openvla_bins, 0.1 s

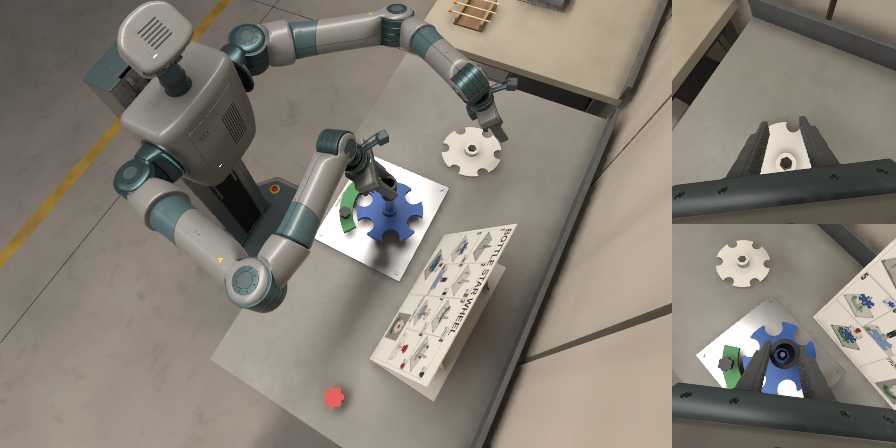R 143 -99 1124, 55 26 79, 16 90 -41, 41. L 482 -276 1248, 59 29 76, 9 91 -41, 49. Base. Camera 1204, -12 -40 -91

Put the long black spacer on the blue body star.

128 129 130 128 128 128 61 128 128 128 128 128 128 98 128 128 128
